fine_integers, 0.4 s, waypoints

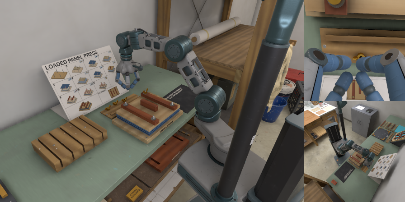R 645 144 105, -1 0 -100, 44 90 0, 17, tips 0 -20 155, 17 0 153, 0 16 153, -17 0 153. Base. Camera -270 623 666, 69 -49 -54, -56 -82 2
64543,14405,10492,-7111,-30549,60,1717,0,-1999,15465,1683,0,15314,0,1618,15344,-1704,0,15326,0,0,0

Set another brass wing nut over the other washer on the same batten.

65464,16402,9785,-7196,-30570,24,2430,0,-2312,15793,2366,0,15769,0,2335,15771,-2387,0,15774,52,1,-2
